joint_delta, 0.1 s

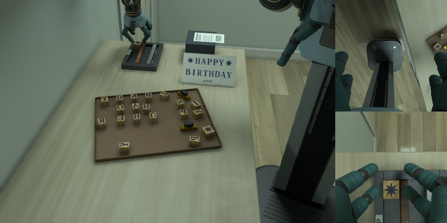R joints 23 121 -98 75 -57 48 15, -28 -758 52, -40 -15 -91, -34 94 0, 34, tips 19 -25 131, 19 25 131, -19 25 131, -19 -25 131. L joints 125 -1 -93 71 -56 98 -17, 404 -80 326, 0 0 -100, 0 -100 0, 112, tips 19 66 131, 19 -66 131, -19 -66 131, -19 66 131. Torso joints 647. Base. Camera 1010 -82 629, -70 -37 -61, -47 88 1

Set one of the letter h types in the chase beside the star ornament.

R490534527518501527499501t500500500i500500500m500501500r500501500 B500500500
